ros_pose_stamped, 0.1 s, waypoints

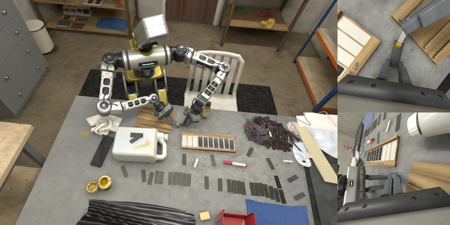R 416 101 754, 60 54 -58, 10 -78 -62, 1. L 413 186 717, 4 -34 -94, -99 -12 0, 23. Base. Camera 1090 -158 1848, -56 18 -81, 25 97 4
right_pose: {position: {x: 0.4162, y: 0.1014, z: 0.7544}, orientation: {x: -0.888, y: 0.060, z: -0.317, w: 0.328}}
right_gripper: {position: 0.0014}
left_pose: {position: {x: 0.4131, y: 0.1863, z: 0.7174}, orientation: {x: 0.737, y: -0.654, z: 0.128, w: 0.117}}
left_gripper: {position: 0.0227}
base: {forward: 0.0000, left: 0.0000, turn_left: 0.000}

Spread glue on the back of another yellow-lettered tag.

right_pose: {position: {x: 0.4184, y: 0.0886, z: 0.7483}, orientation: {x: -0.891, y: 0.055, z: -0.313, w: 0.324}}
right_gripper: {position: 0.0002}
left_pose: {position: {x: 0.4130, y: 0.1867, z: 0.7171}, orientation: {x: 0.738, y: -0.652, z: 0.130, w: 0.118}}
left_gripper: {position: 0.0136}
base: {forward: -0.0001, left: 0.0000, turn_left: 0.000}
